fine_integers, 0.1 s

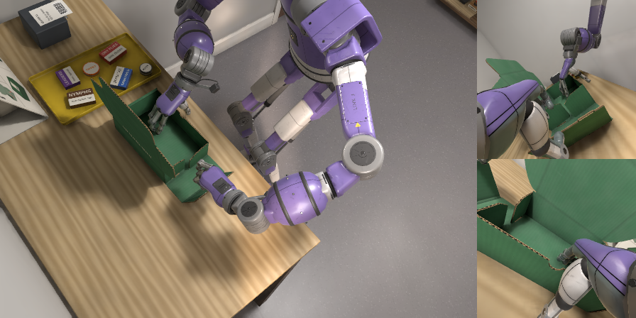R 450 38 18, -2 0 -100, 97 22 -2, 96, tips 16 -12 123, 21 104 125, 4 107 125, -12 107 122. L 457 291 73, 12 -45 -88, -24 85 -47, 29, tips 15 -17 107, 16 -78 108, 6 -43 75, -10 -40 66. Base. Camera 758 765 1201, -32 -39 -87, -88 45 13
44986,3781,1820,-19467,-24459,272,9600,1551,-1182,12309,2058,10447,12462,402,10675,12505,-1232,10671,12191,45737,29081,7315,-4049,29624,-7359,2924,1546,-1653,10665,1588,-7812,10762,625,-4342,7454,-988,-4044,6646,0,0,0

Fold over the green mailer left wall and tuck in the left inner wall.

44676,3729,872,-19191,-24267,804,9600,1520,-1158,12326,2057,10633,12438,602,10177,12705,-1225,10671,12191,45831,28982,7223,-4048,29631,-7411,2994,1546,-1553,10665,1590,-7820,10761,625,-4384,7454,-987,-3999,6630,-7,6,3
